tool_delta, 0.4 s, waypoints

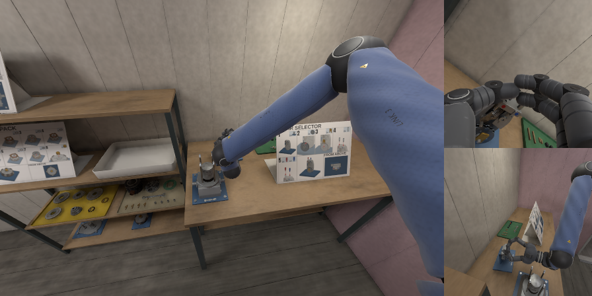R 14 446 688, -9 0 100, 74 -66 7, 0, tips 0 -9 158, 15 4 158, -15 8 161. Base. Camera 1452, 0 62 79, 100 0 0

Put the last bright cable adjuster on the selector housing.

R497497501500501500500t500501500i500500501m500494496 B500500500
